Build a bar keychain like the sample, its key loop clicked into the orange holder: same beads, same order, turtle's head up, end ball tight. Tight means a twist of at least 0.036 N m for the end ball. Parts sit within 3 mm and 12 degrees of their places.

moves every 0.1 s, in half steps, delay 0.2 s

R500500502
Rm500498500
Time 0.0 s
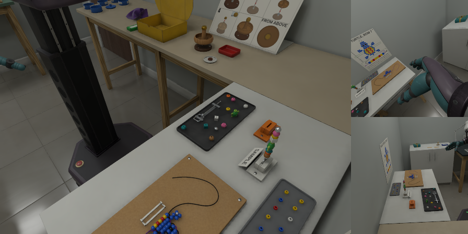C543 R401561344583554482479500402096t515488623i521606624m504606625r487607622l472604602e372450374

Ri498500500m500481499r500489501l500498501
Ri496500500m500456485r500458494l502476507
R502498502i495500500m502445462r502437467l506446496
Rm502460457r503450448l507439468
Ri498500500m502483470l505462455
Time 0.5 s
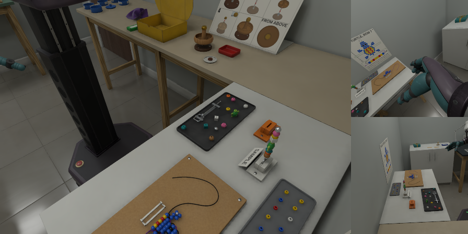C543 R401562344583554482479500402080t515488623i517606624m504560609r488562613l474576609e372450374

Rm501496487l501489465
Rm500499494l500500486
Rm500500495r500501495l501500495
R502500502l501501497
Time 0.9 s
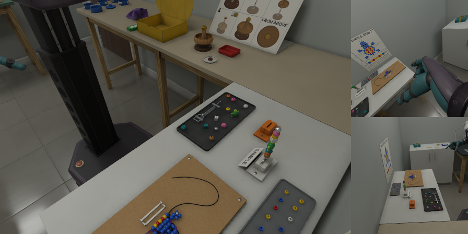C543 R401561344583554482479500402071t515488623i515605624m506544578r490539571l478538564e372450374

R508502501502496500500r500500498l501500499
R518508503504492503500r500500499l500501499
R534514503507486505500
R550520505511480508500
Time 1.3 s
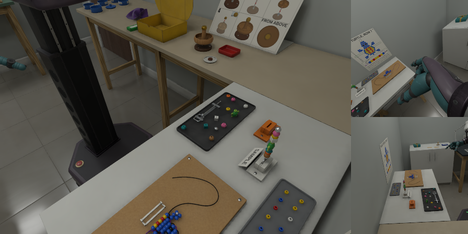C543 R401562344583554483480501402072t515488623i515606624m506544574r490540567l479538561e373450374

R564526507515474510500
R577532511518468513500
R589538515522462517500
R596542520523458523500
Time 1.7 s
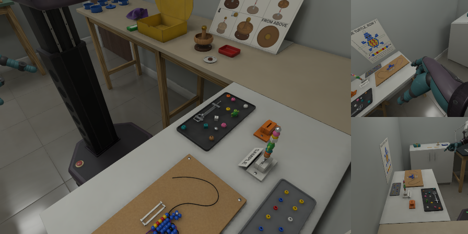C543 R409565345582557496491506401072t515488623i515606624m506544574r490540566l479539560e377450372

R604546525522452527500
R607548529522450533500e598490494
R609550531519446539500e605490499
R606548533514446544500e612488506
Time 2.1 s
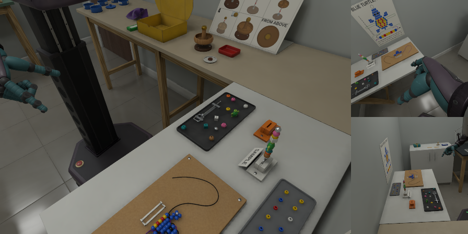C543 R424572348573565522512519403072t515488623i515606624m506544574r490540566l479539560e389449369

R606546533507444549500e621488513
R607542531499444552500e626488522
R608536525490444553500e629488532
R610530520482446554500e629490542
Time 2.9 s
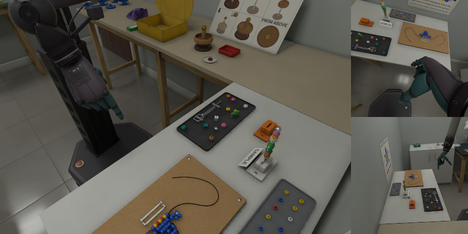C543 R458587357503589545550538422072t515488623i515606624m506544574r490540566l479539560e431446376

R632488527451466533500e606496582
R626482536449470529500
R619478547450476525500
R609474556451480519500
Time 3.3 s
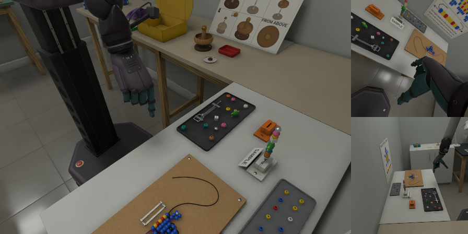C543 R477586359477595520558530424072t515488623i515606624m506544574r490540566l479539560e448445388

R598472564453482516500
R585470569458484512500e562506579
R573470569460486511500e552506574
R561470567465488507500e543506569
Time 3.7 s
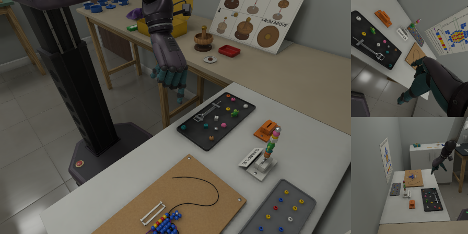C543 R492583365468595496563518425072t515488623i515606624m506544574r490540566l479539560e458446399

R552470564469490506500e537506566
R542472558473492504500e530506559
R533476551477494503500e524506548
R523480540482494501500
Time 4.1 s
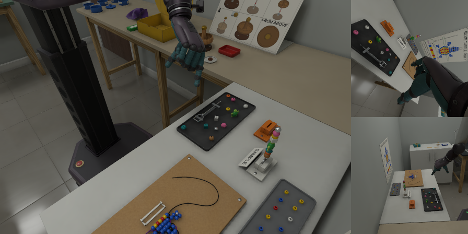C543 R502578375464590476568507427072t515488623i515606624m506544574r490540566l479539560e465446410

R514484528486496500500
R508490517492498501500
hold
hold
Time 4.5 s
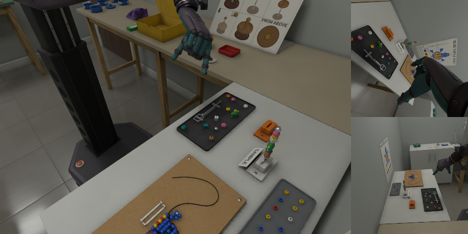C543 R506575381464587466570500428072t515488623i515606624m506544574r490540566l479539560e469447417

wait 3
R496498499
R494498499
hold
hold
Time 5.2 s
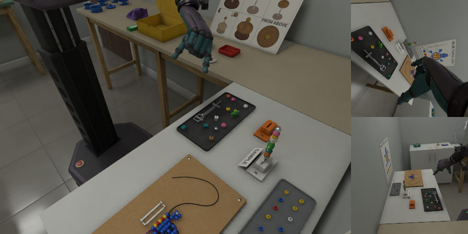C543 R507574381464587465570500428072t515488623i515606624m506544574r490540566l479539560e469447418

hold
R496498499t500504501i500496501
Rt500512501i500489501
Rt500512501i500487501
Rt500513500i500487500
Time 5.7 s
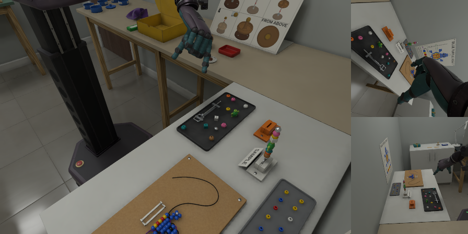C543 R506574381464587465570500428068t515490624i515602625m506544574r490540566l479539560e469447418

Rt500512500i500487500
Rt500513500i500487500
Rt500513500i500487500
Rt500511500i500488500
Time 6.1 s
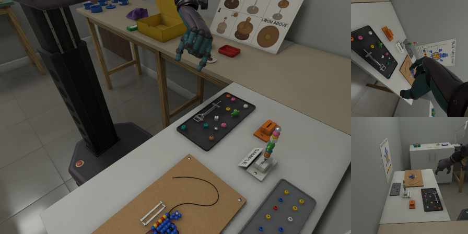C543 R506574381464587465570500428042t515507624i515584625m506544574r490540566l479539560e469447418

Rt500509500i500495500
Rt500507500i500496500
Rt500501500i500496500l500500499
Rt501513497i502482496m500500498r500500498l500500498
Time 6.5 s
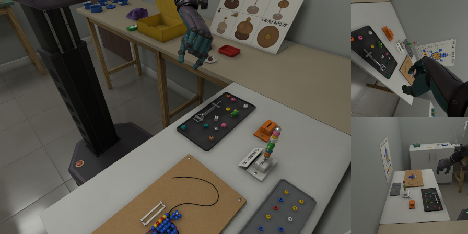C543 R506574381464587465570500428022t515521624i516573625m506544574r490540566l479539560e469447418

Rt500504499i500496499m500500501r500500499l500500499
Rt501517496i501487496m500500498r500500498l500500499
Rt499495501i498508502m500500501r500500501l500500501
hold
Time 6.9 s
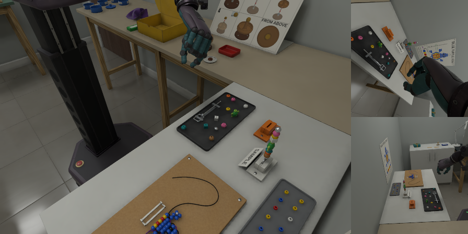C543 R506574381464587465570500428009t516529623i516562623m506543574r490540565l479539559e469447418

hold
hold
hold
R498500500i500501500
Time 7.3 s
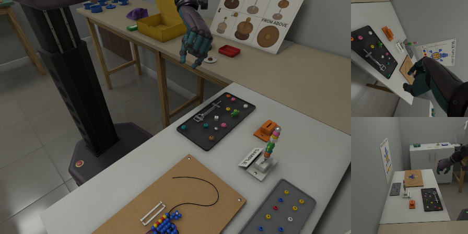C543 R506574381464587465570500428016t515524624i515568625m506544574r490540566l479539559e469447418

R498510500e500514500
R498528500e500530500
R496546499e500548500
R496562499e504562499
R496568499e506568499
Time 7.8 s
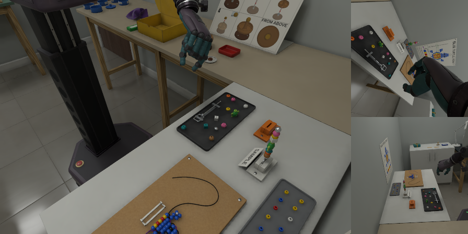C543 R506577381464587465570500428017t515524624i515569625m506544574r490540566l479539559e469448418

R498568500e506568499
R498564500e504564499
R498556500e500560500
R496556499e500558500
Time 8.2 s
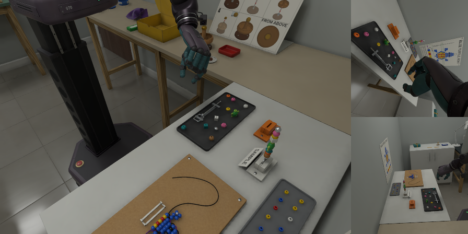C543 R506587381464586465570500428017t515524624i515569625m506544574r490540566l479539559e470458418

R496554499e500558500
R498554500e500556500
R498546500e496550499
R498532500e492536501
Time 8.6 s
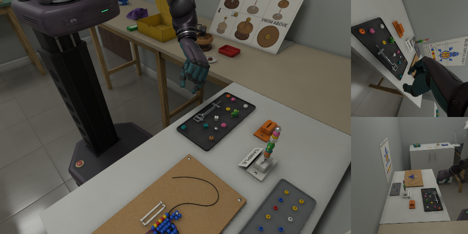C543 R506597381464587465570500428017t515524624i515569625m506544574r490540566l479539559e470467417

hold
hold
hold
hold
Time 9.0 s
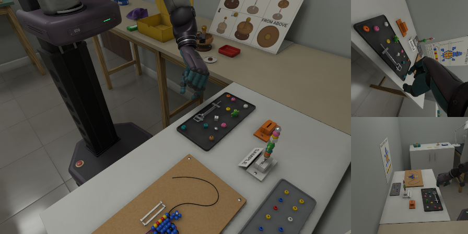C543 R506602381464587465570500428017t515524624i515569625m506544574r490540566l479539559e469474418

R500502498
R509510491495500505500t500503500i500497500
R523520483488500510500t501512498i501488498m500500498r500500498l500500498
R542538474481500518500t501504499i501496499m500500499r499500500l501500500
R557548466477500523500t500498501i499503501m500500501r500500501l500500501
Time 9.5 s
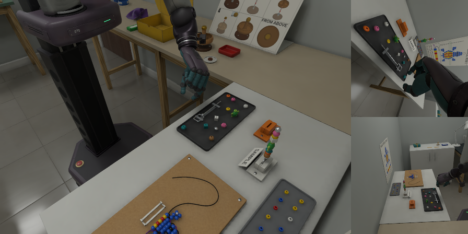C543 R507602381463586465570500428016t515524624i515568625m506544574r490540566l479539559e469475418

R553548467479500521500r500500501
R542538474481500518500i499504501
R522522485
R511510493
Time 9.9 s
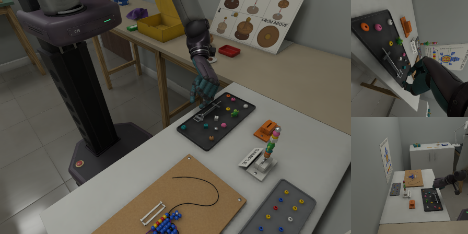C543 R514608376454578456569500428013t515527624i515567626m506544574r490540566l478539560e477487418

hold
hold
hold
hold
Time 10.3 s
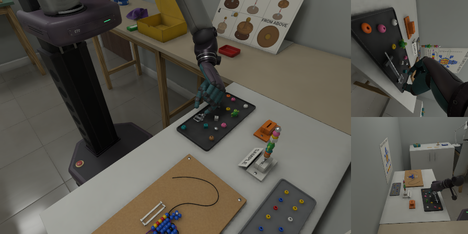C543 R517611374451573453569500428015t515526625i515568626m506544575r490540566l478539560e480492419

R498512500
R498524498
R498532498
R498532498500498500500
R498524498500496500500
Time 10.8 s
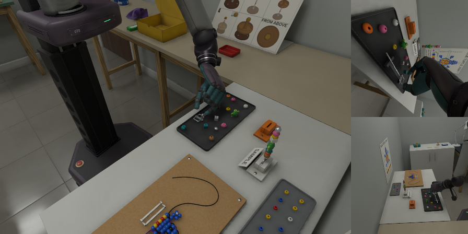C543 R517612374451573453569500428015t515526625i515568626m506544575r490540566l478539560e481494419

R500518498500494500500
R501512496
R501506496500494500500
R499504496
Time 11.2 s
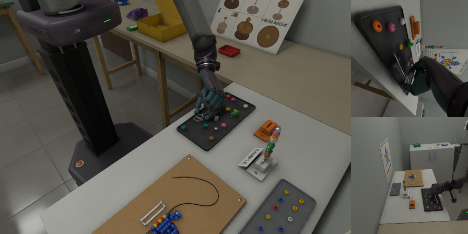C543 R517617373452573452571500429015t515526625i515568626m506544575r490540566l478539560e482497419

Rt502501500
hold
hold
Rt502500500
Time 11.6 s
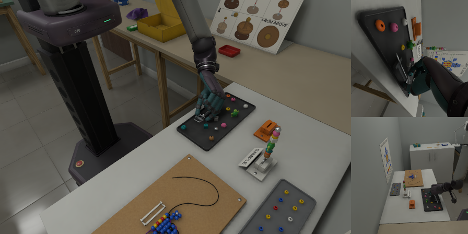C543 R518618373453573451572500431015t514526625i515568626m506544575r490540566l478539560e483498418

hold
Rt501506500i500494500
Rt500505500
Rt500505500i501494500
Rt500504498i501494498
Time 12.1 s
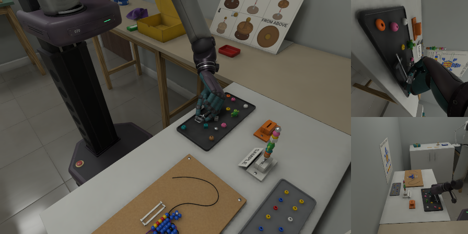C543 R518618373453573451572500431011t515528625i515565626m506544574r490540566l478539560e482498418

Rt501512497i502487496m500500497r500500498l501501498
Rt502519494i503481493r500500497
R498498500t502521493i503481493m500500497r500500497l501500497
R498488500t502521493i503480493m500500497r500500497l501500497
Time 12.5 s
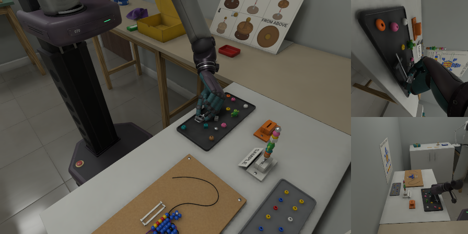C543 R518618373453573451572500431009t515529624i515563625m506544572r490540564l479540558e483498418

R500476500500502498500m500500497r500500497
R505454497499506490500m500500497r500500497l500500498
R511438493501512482500m500500497r500500497l500500498
R519434491500520472500
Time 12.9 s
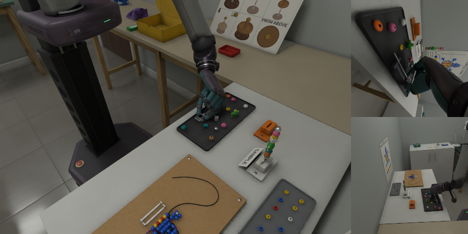C543 R518616373453573451572500431008t515530624i515563625m506544569r490540561l479540555e482497418

R526440489501526466500m500500497r500501497l500501498
R528452488501530462500
R530460486500530460500m500500497l500501498
R530466486500530458500
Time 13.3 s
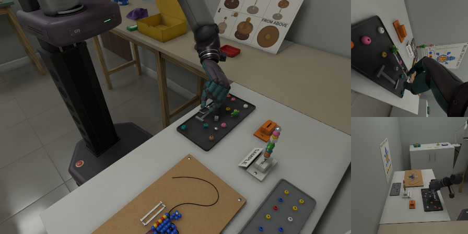C543 R522607372459580455564490424008t515530624i515563625m507544566r490540558l479540553e479490418

R532470486500530458500m500501498r499501499l500501499
R532474486500532456500
R532476486500532456500
R532480486500532456500r500502499
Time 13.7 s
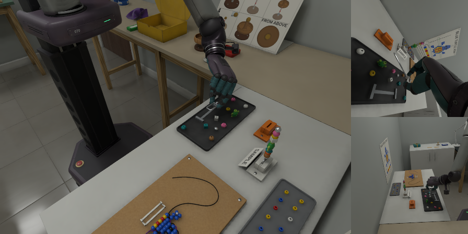C543 R527602370471587461547477414009t515530624i515563625m507545563r490541557l478541551e478488418

R532482486500530458500
R534486487500530458500
R536490487500530458500
R536492485500532458500
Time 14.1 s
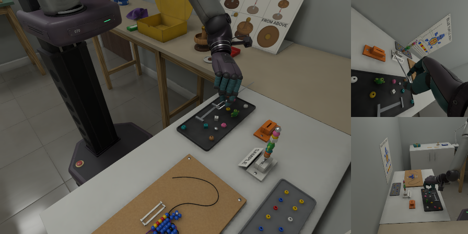C543 R533599368486593465525469408009t515530624i515563625m507545563r490543556l478542551e478488417

R538494485500532456500e513524506
R538498485500532456500
R538500487500530456500
R538500487500530458500
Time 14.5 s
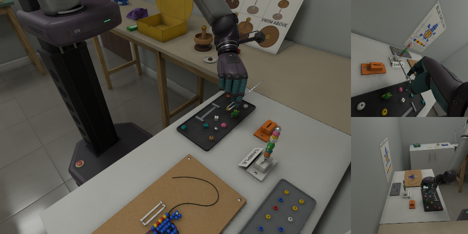C543 R540599365502594465501465406009t515530624i515563625m507545563r490543556l478542551e479491417

R538500487500530458500
R538500487500530458500
R538502487500530456500
R538502487500532456500
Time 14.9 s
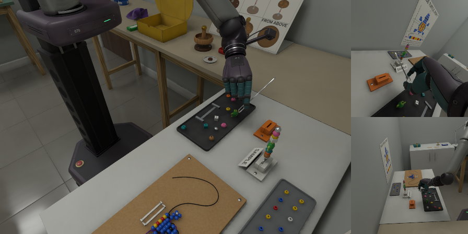C543 R547599363518591464478468408009t515530624i515563625m507545563r490543556l478542551e482496418

R538502487500532456500
R538504487500530458500
R536508487500530458500
R536512487500530458500
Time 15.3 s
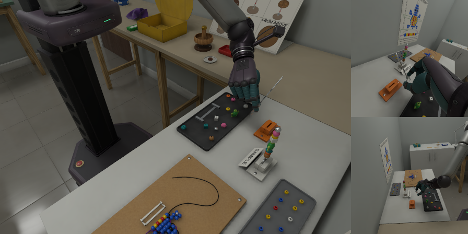C543 R555599361534584458453477415009t515530624i515563625m507545563r490543556l478542551e484504418

R534516489502530456500
R530520490502530458500
R525522491501528462500
R519520495500522470500
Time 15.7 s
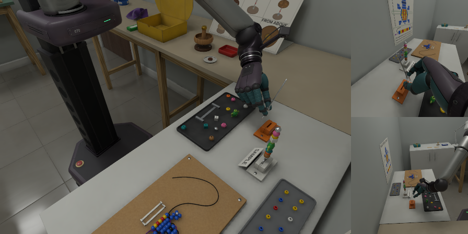C543 R561601359544577453438488423009t515530624i515563625m507545563r490543556l478542551e486510418

R513516496499516478500
hold
hold
hold
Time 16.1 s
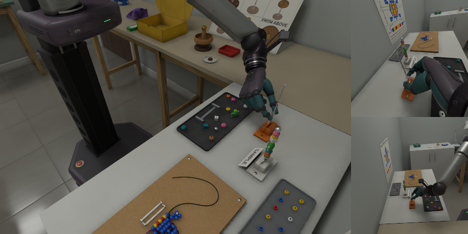C543 R564604358549569447428499431009t515530624i515563625m507545563r490543556l478542551e487519418

R498498500500500498500
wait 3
R496502499502500500500
R496508497504500501500
R496512497
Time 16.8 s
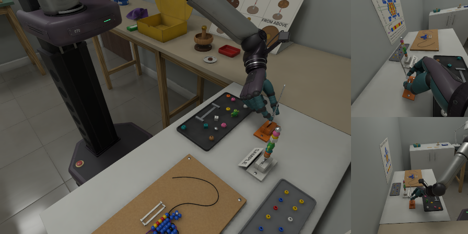C543 R565604357550568447427500432009t515530624i515563625m507545563r490543556l478542551e487520418

R496512497
R496512499
R496512499
R498512500
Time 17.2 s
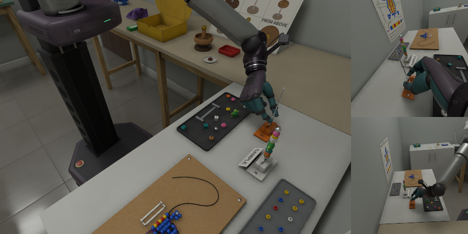C543 R565607357550569448427501432009t515530624i515563625m507545563r490543556l478542551e487521417

R498512500
R498512500
R496512499
R496512499
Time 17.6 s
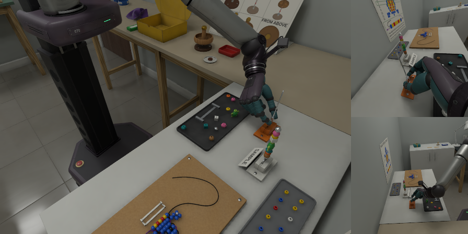C543 R565609357550569448427501432009t515530624i515563625m507545563r490543556l478542551e487523417

R496510499
hold
R498502502
R498500502
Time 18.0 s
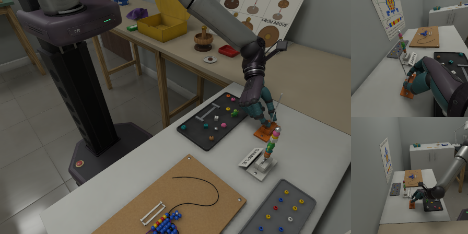C543 R565611357550569448427501432009t515530624i515563625m507545563r490543556l478542551e487525417

hold
hold
Rt502515495i503485495
Rt501505499i501495499
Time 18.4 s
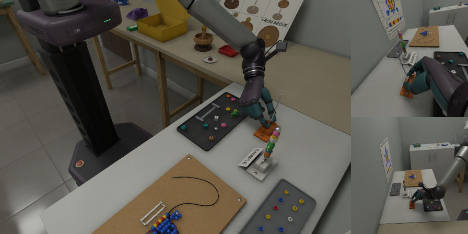C543 R565611357550569448427501432009t515530624i515563625m507545563r490543556l478542551e487526417

Rt500499500i500501500
Rt500497500i499503500
Rt500496500i500503500
hold
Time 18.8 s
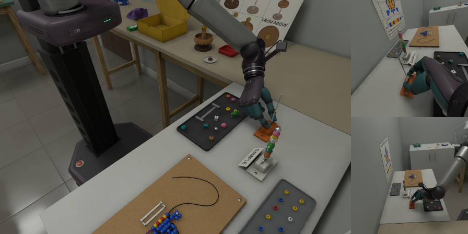C543 R565611357550569448427501432012t515528624i515566626m507545563r490543556l478542551e487526417

Ri500502500m500500502r500499502l500499501
Rm500499507r500497503l500500503
Rm500498508r500499505l501498505
Rm500498505r500499503l500499503
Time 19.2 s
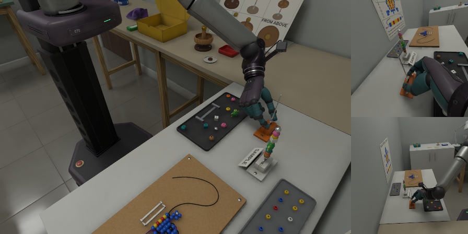C543 R565611357550569448427501432016t515525624i515568626m507545564r490542557l478541552e487526417

Rm500499503r500500502l501498504
R496492499m500500502r500499505
R496488499m500500502l501499503
R498484500m500501502r500500504
R498484500
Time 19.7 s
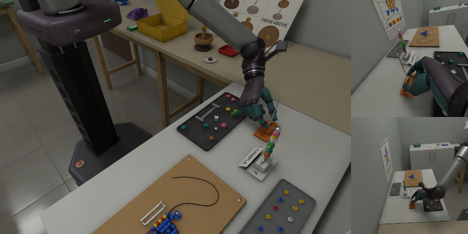C543 R565611357550569448427501432015t515525624i515569626m507542572r490540562l479539557e487526417

Rm499501502
R496490499
hold
R496496499
